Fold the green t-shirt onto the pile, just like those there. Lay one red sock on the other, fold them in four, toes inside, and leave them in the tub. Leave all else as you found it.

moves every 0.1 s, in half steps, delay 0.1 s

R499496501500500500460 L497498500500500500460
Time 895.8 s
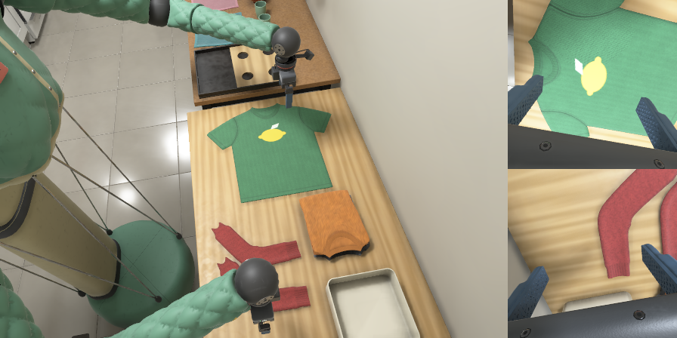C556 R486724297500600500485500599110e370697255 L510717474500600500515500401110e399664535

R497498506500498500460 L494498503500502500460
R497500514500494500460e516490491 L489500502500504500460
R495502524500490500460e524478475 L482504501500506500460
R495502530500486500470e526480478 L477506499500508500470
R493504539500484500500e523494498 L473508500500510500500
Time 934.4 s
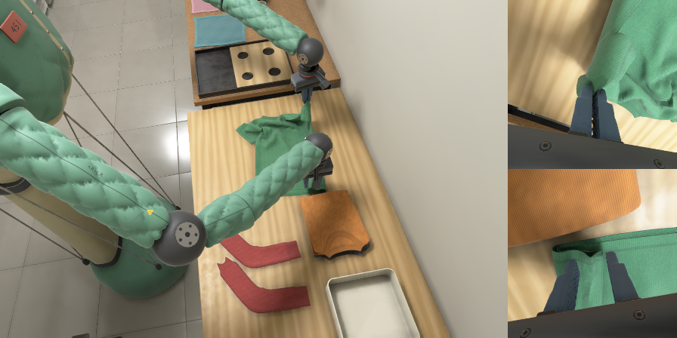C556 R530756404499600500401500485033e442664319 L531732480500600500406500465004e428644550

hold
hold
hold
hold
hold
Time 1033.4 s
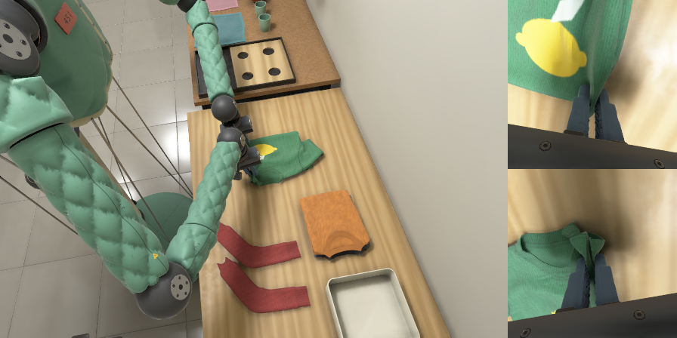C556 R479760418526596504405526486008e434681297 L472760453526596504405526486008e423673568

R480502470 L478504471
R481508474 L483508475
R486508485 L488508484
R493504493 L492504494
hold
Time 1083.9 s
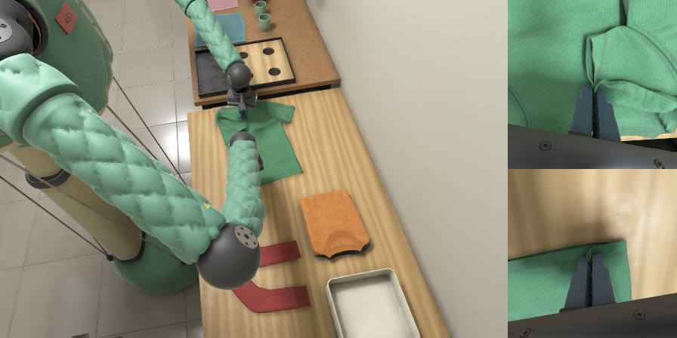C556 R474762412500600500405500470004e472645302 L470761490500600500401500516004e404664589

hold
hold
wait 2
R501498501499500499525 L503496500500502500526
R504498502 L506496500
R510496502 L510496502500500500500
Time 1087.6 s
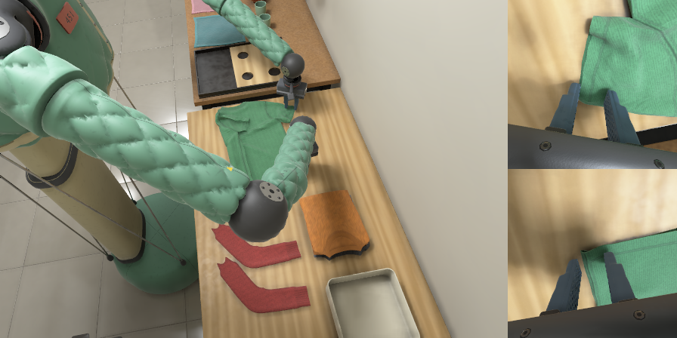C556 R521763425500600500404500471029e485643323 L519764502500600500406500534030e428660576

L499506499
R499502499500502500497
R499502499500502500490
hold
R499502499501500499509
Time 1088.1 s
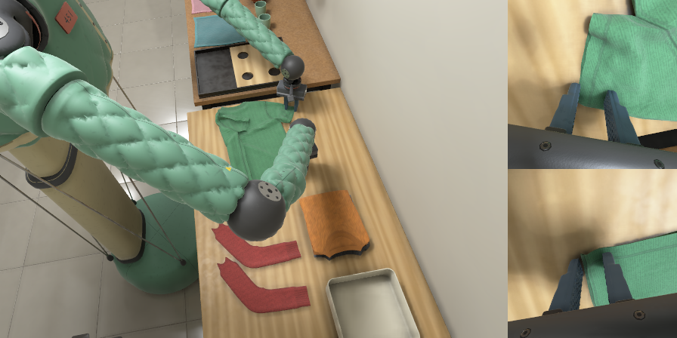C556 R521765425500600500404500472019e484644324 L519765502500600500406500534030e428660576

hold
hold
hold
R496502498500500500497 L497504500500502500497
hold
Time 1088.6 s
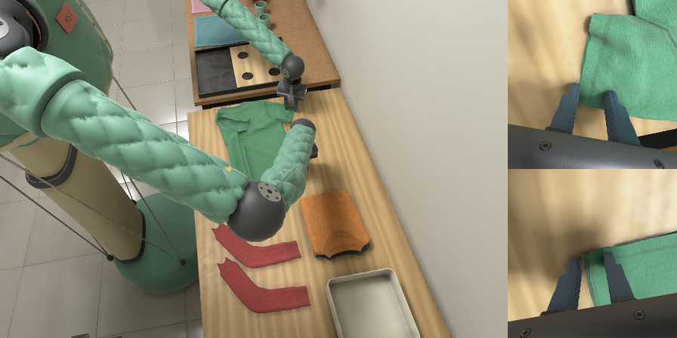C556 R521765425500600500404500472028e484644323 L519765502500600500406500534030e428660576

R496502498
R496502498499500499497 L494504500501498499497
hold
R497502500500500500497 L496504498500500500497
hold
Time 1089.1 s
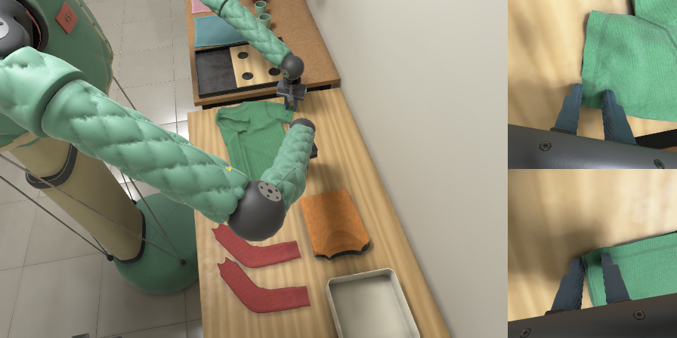C556 R521765425500600500404500472019e484644324 L519765502501600500406500534022e428660576

R499502499501500499497 L497504500500500500497
hold
R497502497500500500497 L497504500500500500497
hold
R499502499501500499497 L497504500500500500497
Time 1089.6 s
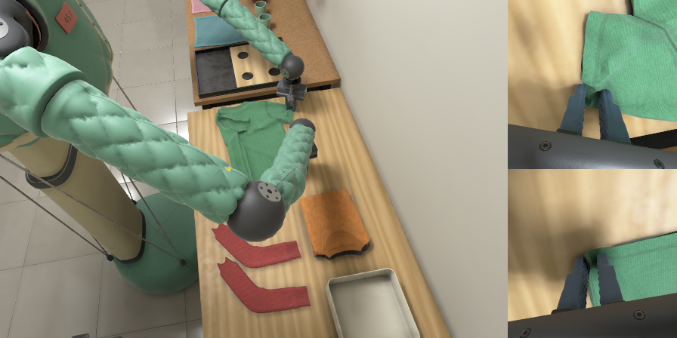C556 R521765425500600500404500472014e484644323 L519765502500600500406500535017e428660576

hold
R499502499499500499497 L496504498500500500497
hold
R497502500500500500497 L497504500500500500497
hold
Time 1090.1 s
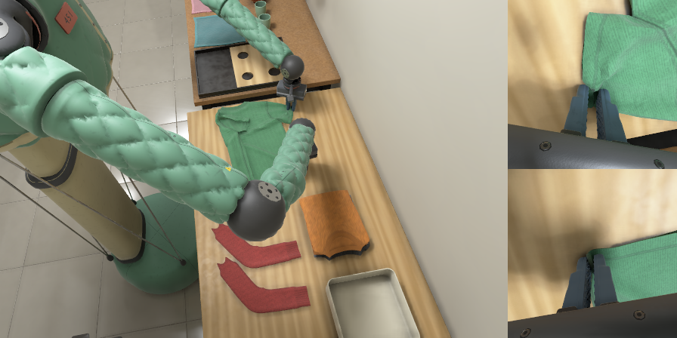C556 R521765425500600500404500472007e484644324 L519765502500600500406501535012e428660576

L497504500500500500497
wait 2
R497502497500500500508
R496502498 L494504500
hold
R494502497 L494504500
L493504501
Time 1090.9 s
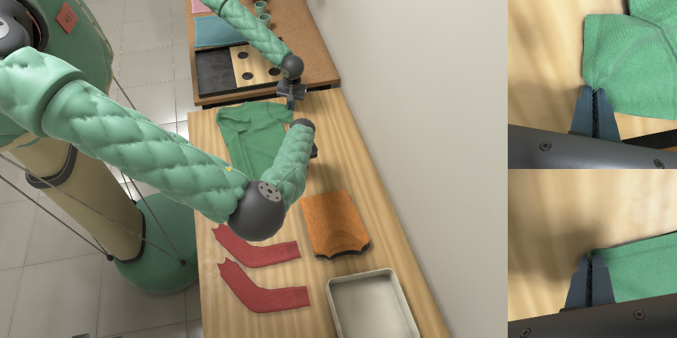C556 R521765425500600500404500472003e484644323 L519765502500600499406501535003e427660576

R493502498
R493502498 L493504501
R492502497 L493504501
L493504501
L493504501
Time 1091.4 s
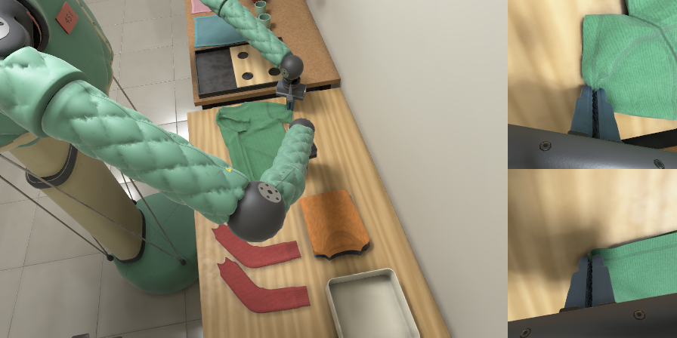C556 R521765425500600500404500472003e484644323 L518765502501600499406501535003e427660576

R494502497 L493504501
L493504501501500501500
R493502498 L493504501
L493504501
hold
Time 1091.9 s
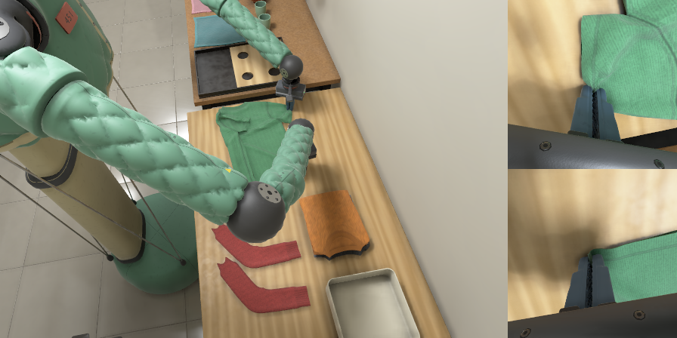C556 R520765425500600500404500472003e484644323 L518765503500600500406500535003e427660577

hold
R496502498500500500505 L496502501500500500497
R494500497 L493498501500498500500
R494496497 L492490500500496500500
R494492497 L492480500500494500505
R494488497e505494506 L490472498500492500500
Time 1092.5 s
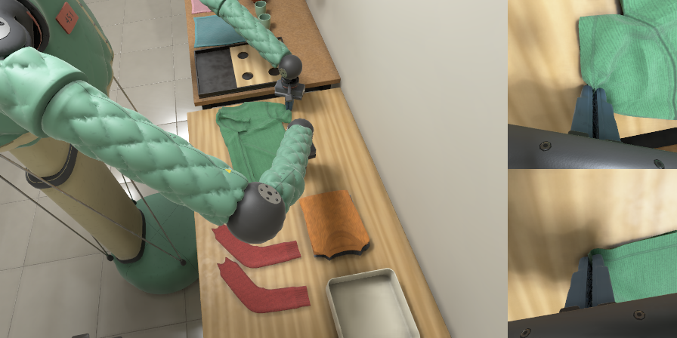C556 R520765425500600500404500472003e484644322 L517764503500600500406500533003e426660578

R493484495501500499500 L486466497501488499500
R493484495502500496500 L482462495501484499500
R492484494502500493500 L475460493503480497500
R489484494502500490500 L468458492506476495500
R485484495503500489500 L459460489509472495500
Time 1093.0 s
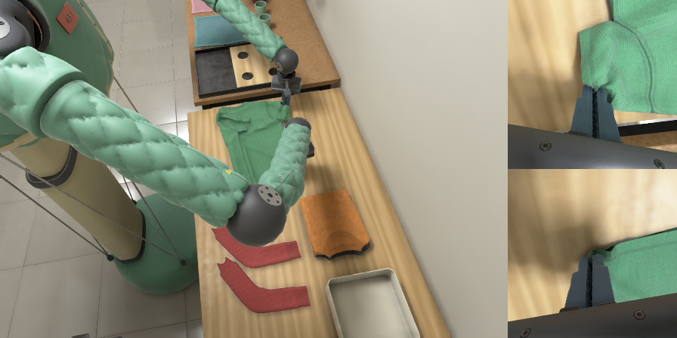C556 R518761424503600501404503472003e484641320 L513756502502600501402501521003e423658582

R482484495505500487500 L455462487509472495500e491498508
R483486494505500487500 L452470484509470492500
R483488494503500486500 L452476484507468490500
R482490495503500486500 L450482484506470489500
R480492494506500486500 L448482485508470488500
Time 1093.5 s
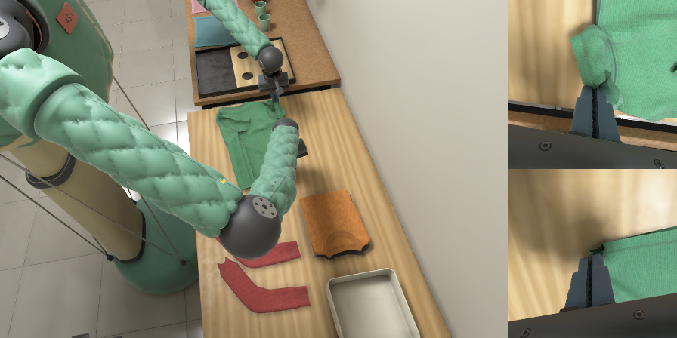C556 R514758423514599504405515472003e481641313 L501747499507599509400508494003e417658585

R480492494506500486500 L445486482510470488500
R480494494503500486500 L448488482509470489500
R482496492503500486500 L445492482508470488500
R482496492503500486500e490508490 L447496484508470485500
R480498494503500486500e490508493 L447504484508472485500
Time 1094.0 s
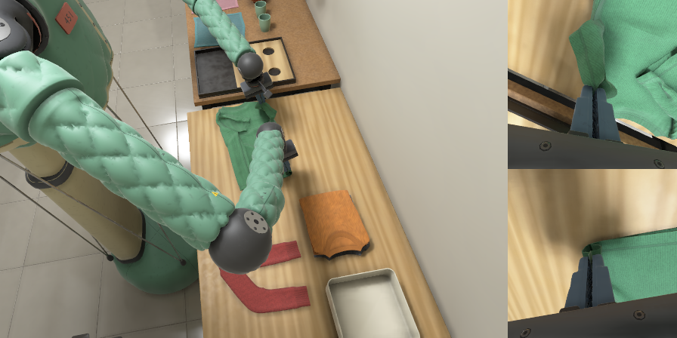C556 R510757421527596508408528473003e477643307 L487744494515597520408521468003e410663586

R480502496505500487500 L447510484506472483500
R482504495506500486500 L447516484508472482500
R482504495505500485500 L447520484506472483500
R482506492503500486500 L450520484506474483500e482534478
R483506494503500486500 L451520485506474483500
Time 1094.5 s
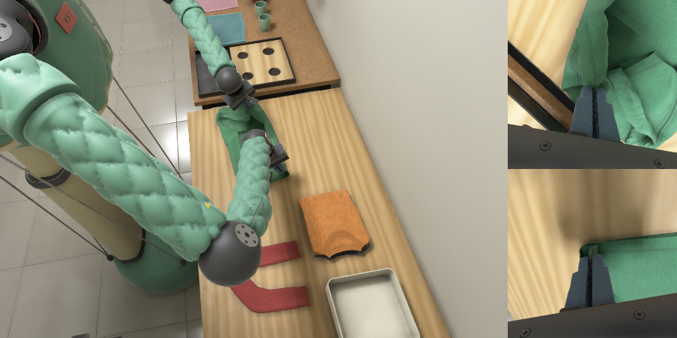C556 R505757420539591512412541474003e472646303 L473747490523592531424537447003e403672582

R483508497505500487500 L454522485506478483500
R483508497503500489500 L457524486505480485500
R486506497503500489500 L464524490503484486500
R489506497503500492500 L468522492503486489500
R492506497502500493500 L473518492503488492500
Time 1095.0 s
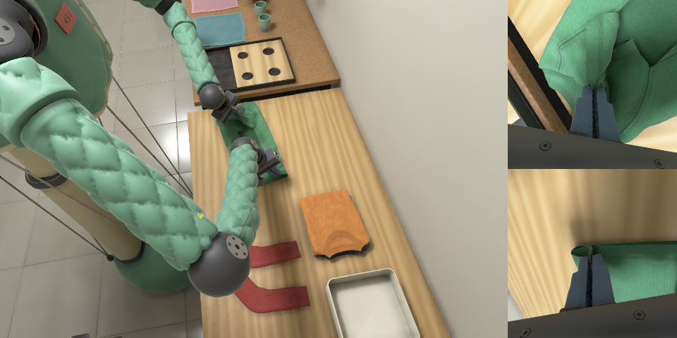C556 R501760419549586515417551476003e467652300 L462754486529587540442549435003e396681577

R492506497502500493500 L478516493503490492500
R493504498502500493500 L483514497502494493500
R496500498 L486510497500496494500
hold
hold
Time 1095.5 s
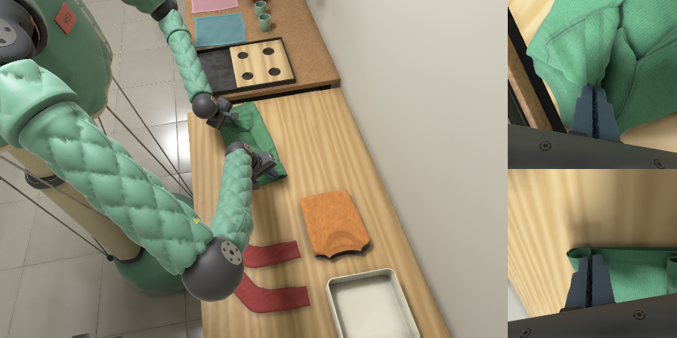C556 R500761418554583516420556477003e464654299 L457759485531584544451554432003e392685574

R497498500
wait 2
R497496500500500503521 L496496498499500501523
R493494498498500507500 L496496496496500504500
R489494497497500511500 L493496493490498507500
R485494498495500513500 L490496490488498508500e503494506
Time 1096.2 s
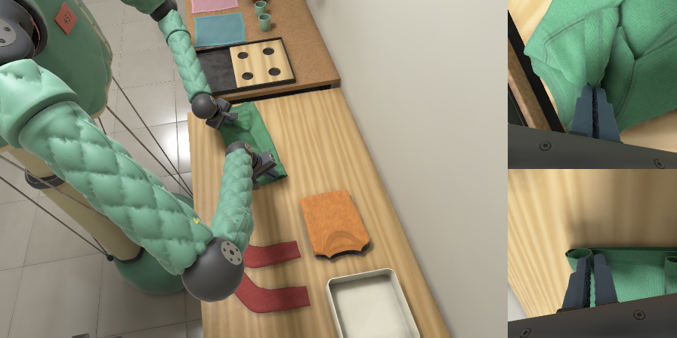C556 R499761418551584516419554477018e465653299 L456758484530585543450553431007e392685574

R480494496495500515500 L488496487487500509500
R479494495495500518500e522478509 L488494484484500509500
R482488495494500520500e524474508 L488488487483500511500
R485480498495498518500e521476508 L489482488485500511500
R487478501495496513500 L492480494490498507500
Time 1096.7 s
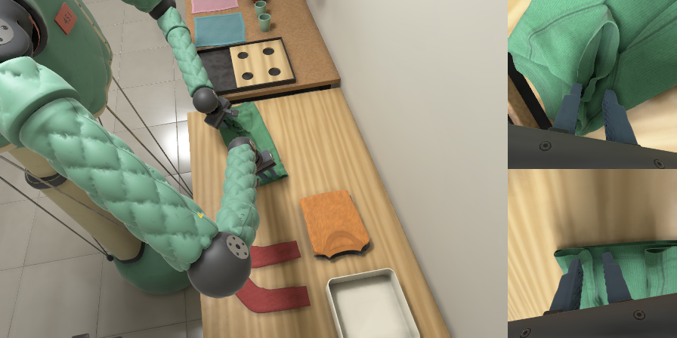C556 R495760416538592512412540474024e468649300 L454757481522592531447538425026e390684576

R495478507495494507500 L492482500493496504500
R498474515494492508500 L493480504493492501500
R498466521495488510500 L494474505491490502500
R498460527494486511500 L491470508490488504500
R496458531492484512500 L490468510489486502500
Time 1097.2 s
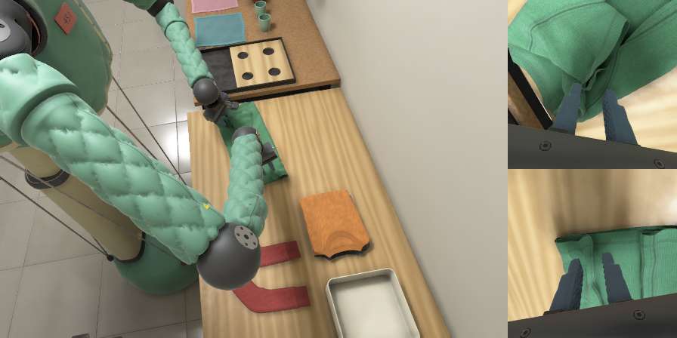C556 R493753419528595510411530467024e473643302 L452752480517596524449529419026e388682579

R494458538490480515500 L490468510487484504500
R493462542491478517500 L490472512486482505500
R491474552492474512500e546474561 L490480512487482504500
R488486555493470510500e541484568 L491490514490484504500
R486490562494466505500e537492569 L491494514491484502500
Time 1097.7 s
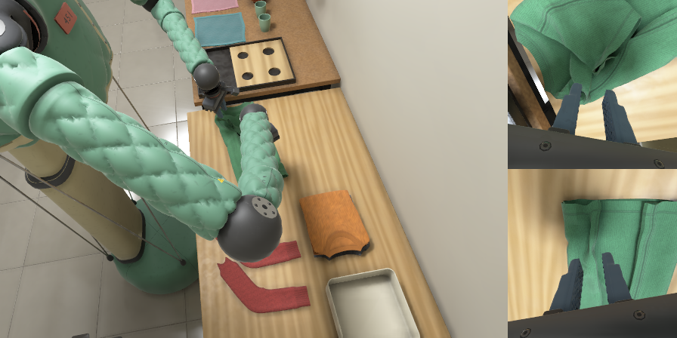C556 R492744430514599506416515448024e484635313 L450745483510598515462517409026e382679584

R486490565496466504500e534494572 L490496515494484503500
R485494566496466504500e531496575 L491496514494484503500
R486492570497466503500e529494579 L492494512494484503500
R486494573497466503500 L491496514494484503500
R486494573496466504500 L491496514496486501500
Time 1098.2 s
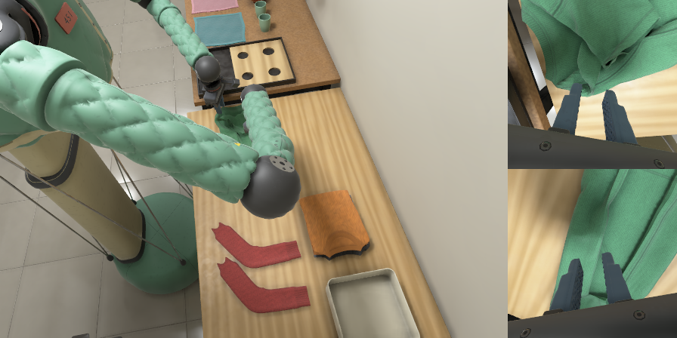C556 R489743448508600505436509423024e493633332 L448744488505599509476510404026e377677587

R484494577496466504500 L492496512494484503500
R486494576497466503500 L492496512494484503500
R484496574497466503500 L492496512494486503500
R483496573496466504500 L492496512494486503500
R483496576496466504500e511494594 L494498514494484503500
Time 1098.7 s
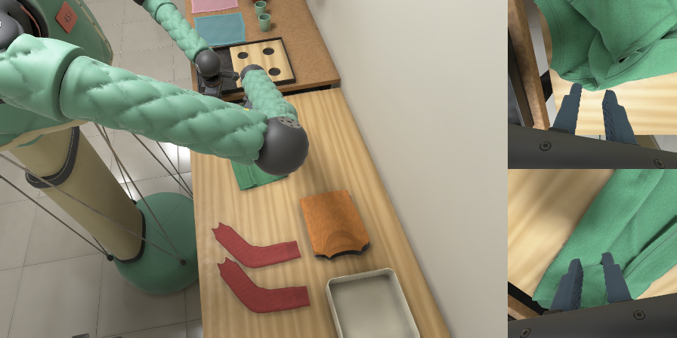C556 R485742471503600502467503406024e498632360 L446744492502600504491504401026e371675591

R486496573497468503500e506494589 L494498514496484501500e490488512
R487496572499468501500e501500584 L491498514497482500500
R485498569500466503500e495506580 L491500514497480500500
R485504566500466503500e493508578 L494504514499478499500
R485508563500470503500e489510573 L495506513500478497500
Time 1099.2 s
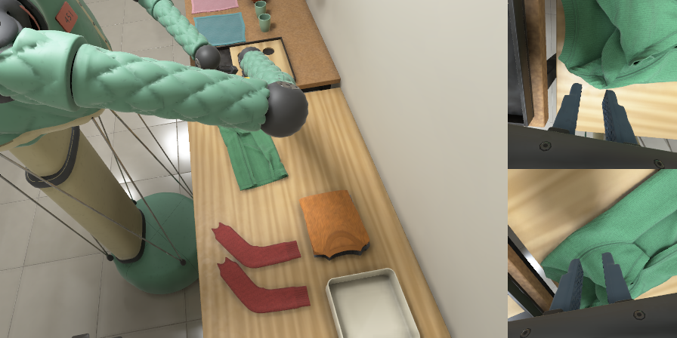C556 R481742491499600500498500400024e499631381 L444744497501600500508500400026e366673594

R485510555501474501500e488514566 L494508511500480497500
R485510549501476501500 L497506511500482497500
R489510541501480501500 L495506510500486497500
R489508535501482501500 L495506507500488497500
R492506524500486500500 L498504504501490499500
